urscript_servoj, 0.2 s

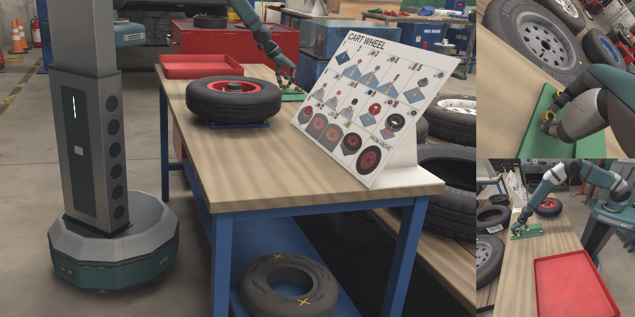R joints 54 63 76 4 0, 478 -554 833, 0 0 -100, 59 -81 0, 4, tips 15 34 124, 15 61 125, 6 44 68. Torso joints 684. Base. Camera -1222 -1315 1261, 80 46 -39, 51 -86 5
servoj([0.9462, 1.1076, 1.3226, 0.0663, -0.0026])
rq_move(245)
set_thumb([0.015, 0.034, 0.124])
set_index([0.015, 0.061, 0.125])
set_middle([0.006, 0.044, 0.068])
set_torso([0.684])
set_base([0.000, 0.000, 0.0000])

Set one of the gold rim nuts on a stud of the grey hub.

servoj([0.9601, 1.0372, 1.3835, 0.0760, 0.0004])
rq_move(254)
set_thumb([0.016, 0.044, 0.121])
set_index([0.017, 0.051, 0.122])
set_middle([0.006, 0.044, 0.066])
set_base([0.000, 0.000, -0.0005])
